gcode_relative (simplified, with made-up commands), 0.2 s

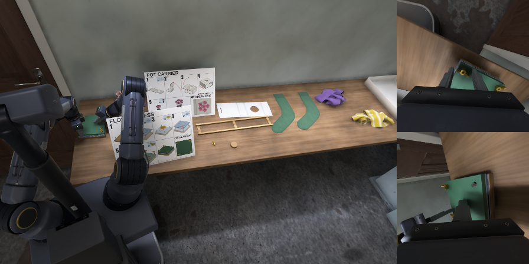R 583 -135 57, 35 67 -65, -30 -58 -76, 0. L 546 -40 58, 0 0 -100, 100 8 0, 43. Base. Camera -431 -160 1172, 50 -34 -79, -46 -88 9

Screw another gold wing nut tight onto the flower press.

T1 G91 G1 X0.0 Y0.0 Z0.0 A0.0 B0.0 C0.0 S0.1
T2 G91 G1 X0.7 Y0.5 Z0.3 A-0.5 B0.2 C24.1 S43.0
